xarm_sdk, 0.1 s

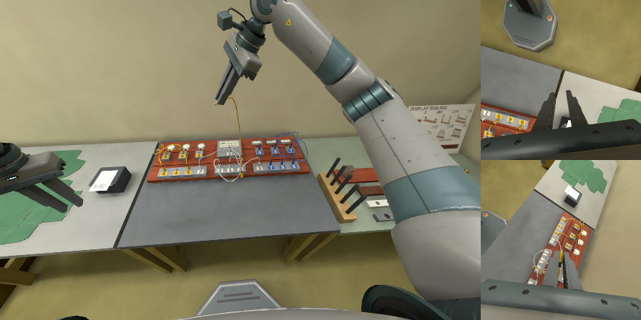R 639 21 442, 13 47 -87, 91 29 29, 10. L 394 463 261, 0 0 -100, -42 91 0, 26. Base. Camera 135 -4 682, 68 -5 -73, -8 -100 0
right.set_servo_cartesian([639.0, 21.0, 441.6, 161.8, -23.3, 114.9])
right.set_gripper_position(68)
left.set_servo_cartesian([394.2, 462.9, 261.2, -179.9, -0.1, -155.1])
left.set_gripper_position(173)
base.move(0.0, 0.0, 0.0)

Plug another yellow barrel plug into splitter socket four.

right.set_servo_cartesian([638.2, 21.3, 451.7, 161.0, -23.8, 114.2])
right.set_gripper_position(0)
left.set_servo_cartesian([394.4, 463.0, 261.1, -179.9, -0.1, -155.1])
base.move(0.0, -0.1, 0.0)
